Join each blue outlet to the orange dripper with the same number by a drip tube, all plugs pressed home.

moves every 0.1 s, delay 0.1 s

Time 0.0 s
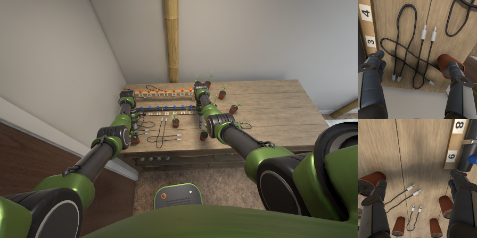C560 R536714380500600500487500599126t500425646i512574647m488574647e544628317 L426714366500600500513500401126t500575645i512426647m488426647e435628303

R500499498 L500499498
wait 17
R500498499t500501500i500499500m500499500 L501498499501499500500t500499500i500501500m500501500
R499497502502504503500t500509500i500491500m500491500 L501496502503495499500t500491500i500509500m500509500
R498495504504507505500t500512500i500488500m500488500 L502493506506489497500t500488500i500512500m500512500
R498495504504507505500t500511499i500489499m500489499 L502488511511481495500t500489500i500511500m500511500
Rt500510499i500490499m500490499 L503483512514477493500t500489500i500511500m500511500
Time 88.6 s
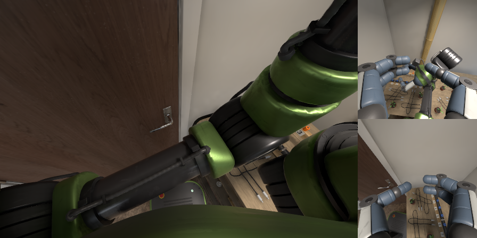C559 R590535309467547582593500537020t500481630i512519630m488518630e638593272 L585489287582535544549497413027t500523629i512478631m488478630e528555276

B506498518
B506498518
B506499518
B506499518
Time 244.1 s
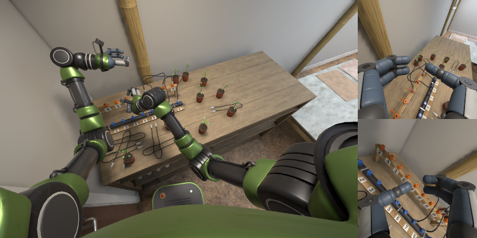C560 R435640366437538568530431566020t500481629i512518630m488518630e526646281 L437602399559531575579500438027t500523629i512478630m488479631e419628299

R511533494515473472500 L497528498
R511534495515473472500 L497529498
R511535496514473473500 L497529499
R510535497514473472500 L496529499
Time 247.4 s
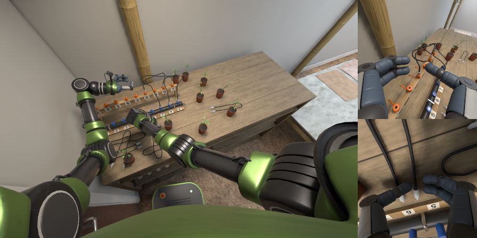C559 R453711355490599509402492479019t500482628i512518630m488518631e505632292 L431639399558531576579500439027t500523629i512478630m488479631e420636289

R501502510
R499503513t500496503
R500506511
R501510506t500495504
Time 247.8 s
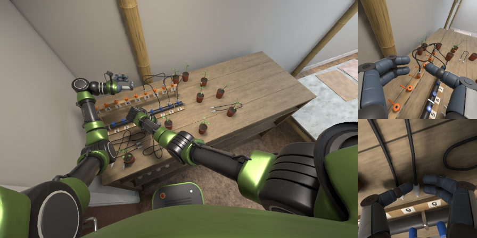C559 R452711358490599509402492479017t500484627i512518630m488518631e504629295 L431639399558531576579500439027t500523629i512478630m488479631e420636290

R502510502500500501500t500494505
Rt500493506
Rt500492506i500500501
Rt500491507
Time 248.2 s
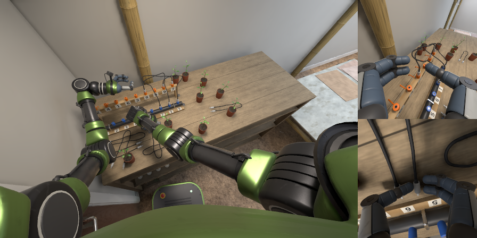C559 R452711360490599509402492480016t500485626i512518630m488518631e502626298 L431639399558531576579500439027t500523629i512478630m488479631e420636291

Rt500490507
Rt500497506i500497501m500496500
Rt500500504i500496501m500495500
Rt500501503i500496501m500495500
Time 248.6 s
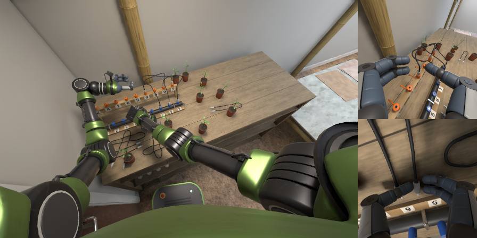C559 R452711360490599509402492480014t500485627i512517630m488516631e502626298 L431639399558531576579500439027t500523629i512478630m488479631e420636291

Rt500501503i500496501m500495500
Rt500499503i500496501m500499500
Rt500496503i500496501m500501500
Rt500498503i500501501m500498499
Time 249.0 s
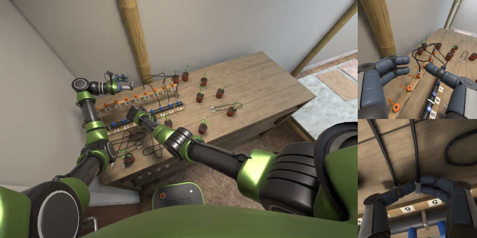C559 R452711360490599509402492480007t500488626i512513629m488513631e502626297 L431639399558531576579500439027t500523629i512478630m488479631e420636290

Rt500500501i500499500m500496498
Rt500502500i500498499m500494497
Rm500495498
hold
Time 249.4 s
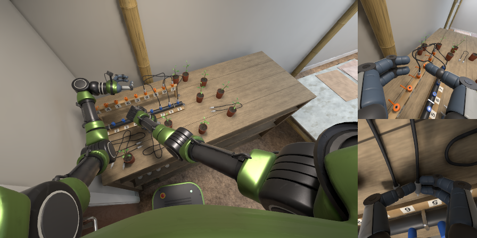C559 R452712360489599509402491480006t500489625i512512628m488512630e502626297 L431639399558531576579500439027t500523629i512478630m488479631e420636290

Ri500498501
hold
hold
hold
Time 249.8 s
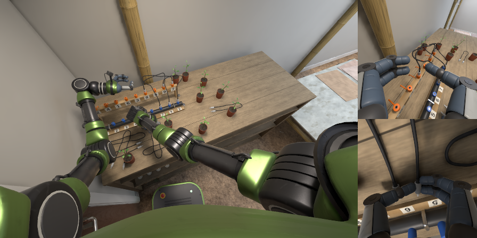C559 R452712360489599509403491479006t500489625i512512628m488512630e502626297 L431639399558531576579500439027t500523629i512478630m488479631e420636290

R503506497t500504500i500496500m500494497
R503505498t500505499i500495499m500492496
R503503498
R503500498t500505499i500495499
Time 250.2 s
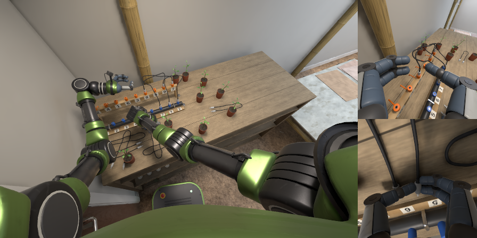C559 R452712360489599509403491479005t500490625i512512628m488512630e502627297 L431639399558531575579500439027t500523629i512478630m488479631e420636290

R503494499
R502488499
R499480500501500502500 L501499498
R497475499501501504500t500505498m500493497 L500499497
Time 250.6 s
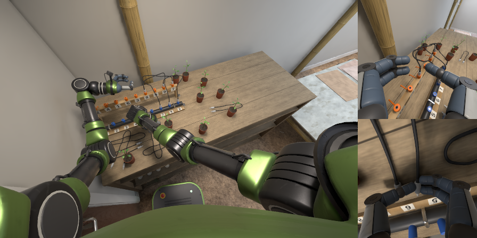C560 R452709359489599509403491480005t500489626i512512629m488511630e504628295 L431639398558531575579500439027t500523629i512478630m488479631e420636289

R494471498502503507500t500504499i500496499m500494498 L499499495501499499500
R492469497502504511500 L498499494
R491464495503506515500 L497500492502499498500
R492460493503508519500t500505498i500495498m500493497 L496499491502499497500
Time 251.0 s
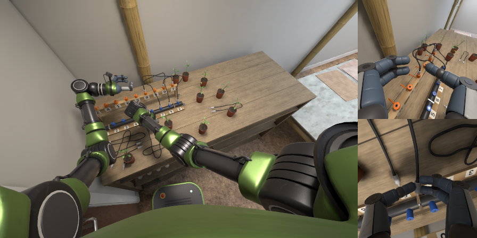C560 R449699359480597512403482483005t500489627i512511630m488511631e507632292 L430639397558530576580499440027t500523629i512478630m488479631e420637288

R492454491504510523500 L496499490503499497500
R493448491504511527500t500507497i500494497m500492496 L495499489503499497500
R494440491503513531500t500508496m500491495 L495499487503499497500
R497433492502515533500i500493496 L495499486503499496500
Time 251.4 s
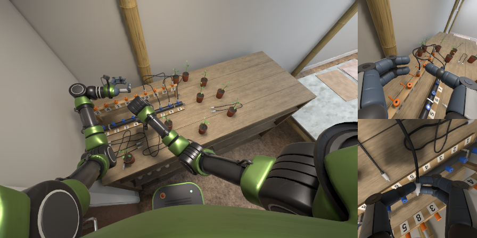C560 R445683357455587520411456493005t500489627i512511630m488511631e516640286 L428639394558525578581498441027t500523629i512478630m488479631e420639285

R499426493500518536500 L496499486503499496500
R502421495498520537500 L497500486502499497500
R506418500495521537500 L498499487502499498500
R509417506492522536500 L500499488
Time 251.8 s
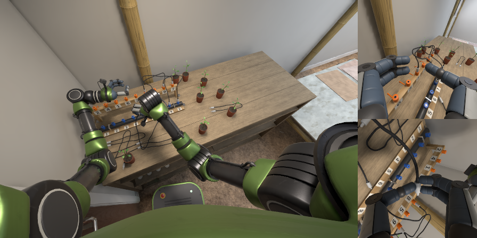C560 R444656355429561534438422510004t500489627i512511630m488511631e525646281 L426639390558520579581497442027t500523629i512478630m488479631e420641281

R512417513489522535500 L503499490501500499500
R514419519487522533500 L505499492
R516421526484521531500 L507500493500501501500
R517424532482521529500 L509499494499501502500
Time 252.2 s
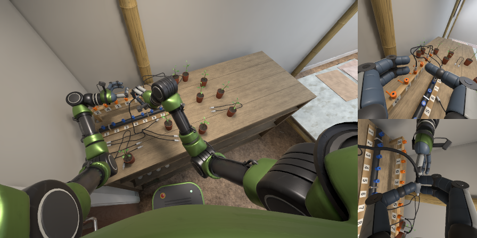C560 R448626361420535549480408533004t500489627i512511630m488511631e528646284 L426639386558519580581496442027t500523629i512478630m488479631e421643278

R518426538480520527500 L511499495499502502500
R518428542478519525500 L513499496498502503500
R518431545476518524500 L515499497498501503500
R518433547474517524500 L516499498498501503500
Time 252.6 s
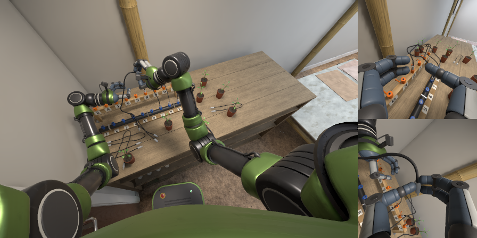C560 R453600375425523561520419555004t500489627i512511630m488511631e527639298 L430639385559522578580498440027t500523629i512478630m488479631e423644277

R519436546473515523500 L517500498498501503500
R519439543473513521500 L517499498498501503500
R517444538474511519500t500505498i500496498m500493497 L516499498498501503500
R516449532476510517500 L515499498498501503500
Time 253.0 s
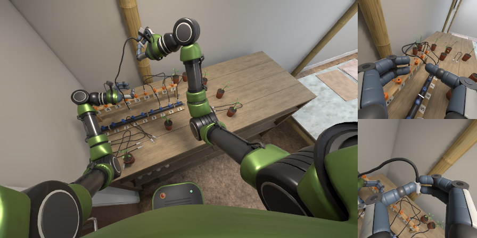C560 R460578391430525567550450571004t500489627i512511630m488511631e527625315 L435639384558526577580499440027t500523629i512478630m488479631e425645276

R514456526478508515500t500506497i500495498m500492496 L513499498
R512461522480506513500t500507496i500494497m500491495 L512499498498500502500
R510465519482505511500i500495497m500492495 L511498498
R509469516484504510500t500506497m500493496 L510499499499500502500
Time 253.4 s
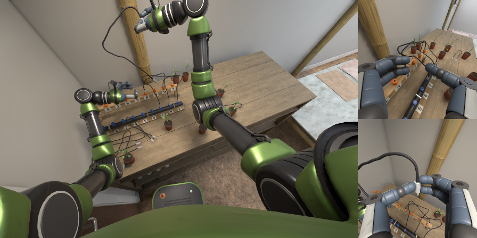C560 R464562401431531566563480575005t500489628i512511630m488511631e529612327 L440639384558530576579500439027t500523629i512478630m488479631e427645276

R506479511489503507500 L507499499
hold
R501497500 L502499498
hold
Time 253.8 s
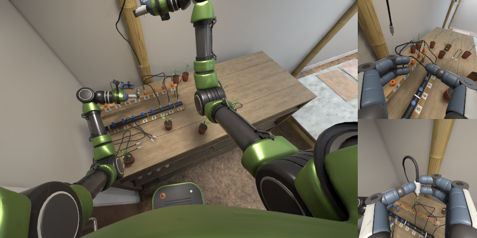C560 R466556405431534564566495575005t500489628i512511630m488511631e530604332 L442639384558531576580501439027t500523629i512478630m488479631e427646275

R501499498
hold
hold
hold
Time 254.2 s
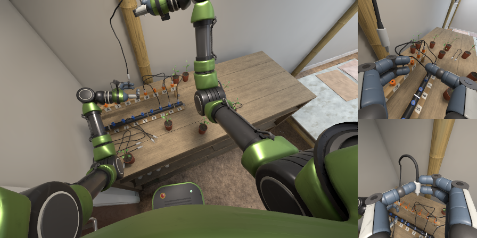C560 R466556405431534564566494575005t500489628i512511630m488511631e530605332 L442639384558531576579500439027t500523629i512478630m488479631e428646275

R501500498
hold
hold
hold
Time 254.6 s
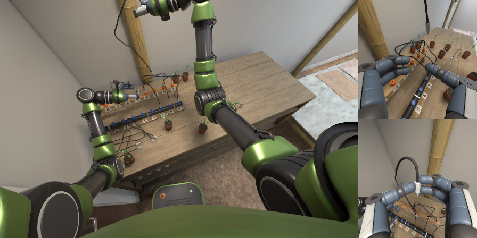C560 R466556405431534564566494575005t500489628i512511630m488511631e530605332 L442639384558531576579500439027t500523629i512478630m488479631e428646275

hold
hold
hold
hold
